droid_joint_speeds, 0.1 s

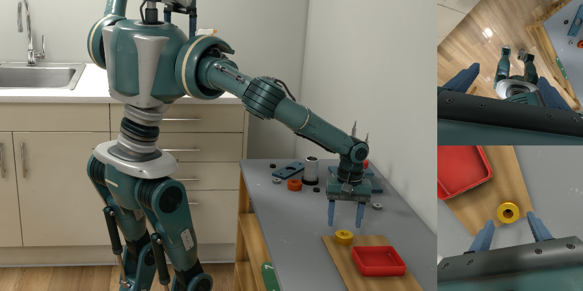R joints 84 115 -115 93 -89 59 -62, 165 -637 888, 0 0 -100, -64 77 0, 62. L joints 131 41 -82 122 -45 100 -92, 259 126 1270, 0 0 -100, 0 -100 0, 110. Torso joints 471. Base. Camera -1093 -1340 1626, 68 64 -36, 69 -72 4

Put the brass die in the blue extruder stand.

[0.00, 0.00, 0.00, -0.01, 0.01, -0.01, -0.01, 0.44, 0.00, -0.01, 0.00, 0.00, 0.00, 0.00, 0.01, 0.00, 0.000, 0.000, 0.000, 0.00]
